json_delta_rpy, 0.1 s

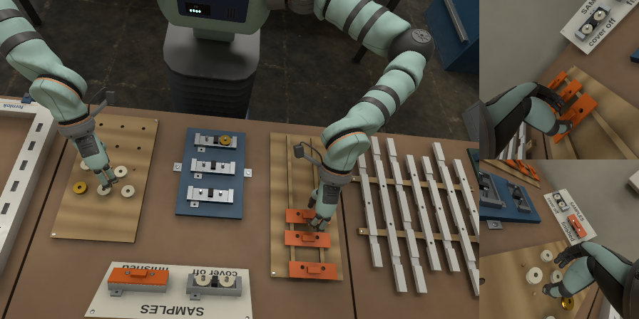R 572 -194 58, -1 0 -100, 90 43 -1, 41, tips 12 12 105, 20 66 106, 5 67 106. L 634 281 49, 0 -1 -100, -100 -3 0, 26, tips 12 -20 104, 20 -58 105, 5 -59 106. Camera 816 52 677, -44 8 -90, -5 99 11

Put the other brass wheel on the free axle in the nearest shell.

{"right": {"position": {"x": 9.6, "y": -19.3, "z": -1.9}, "rotation": {"roll": 0.1, "pitch": -0.1, "yaw": -0.7}, "grip": 0.52}, "left": {"position": {"x": 0.1, "y": -0.5, "z": 0.1}, "grip": 0.33}}
